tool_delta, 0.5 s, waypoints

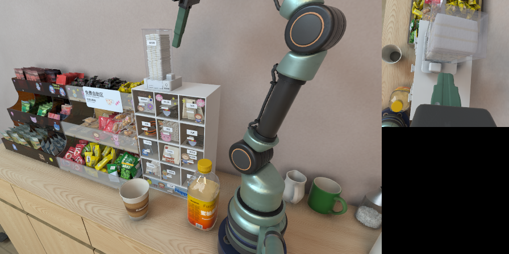R -39 17 575, -28 90 33, 39 -21 90, 0. Camera 1389, 0 43 90, 100 0 0

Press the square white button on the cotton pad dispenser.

R493488550501501500500
